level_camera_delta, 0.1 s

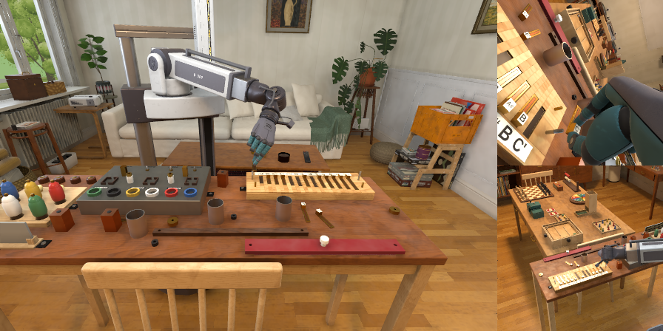R 28 329 716, -44 89 -11, 3 -11 -99, 0, tips 15 37 121, 16 62 122, 7 32 71, -8 28 65, -17 31 57. Base. Camera 426, 1 44 90, 100 -2 0

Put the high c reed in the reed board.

R522521513500501501500t501514495i502486496m500500500r500500499l501500501 B500500500
